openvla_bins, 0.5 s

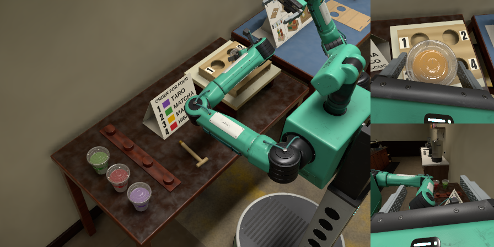R 357 -442 1617, -77 53 -35, -63 -69 35, 110. L 252 -310 1861, -33 -3 94, 89 -35 30, 100. Base. Camera 1526, 0 -64 -77

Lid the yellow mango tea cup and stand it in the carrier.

128 128 128 128 128 128 255 128 159 160 128 128 128 204 128 128 128
